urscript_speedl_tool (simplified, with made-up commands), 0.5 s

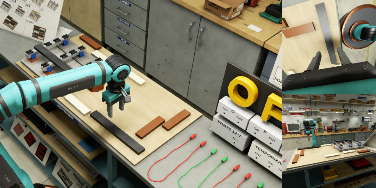R -45 1118 1158, -1 100 1, -71 0 -71, 52. Camera 2119, 3 66 75, 100 -5 0

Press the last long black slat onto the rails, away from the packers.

speedl(in_tool([0.001, 0.000, 0.001, 0.00, 0.00, 0.00]), a=5)
rq_move(134)
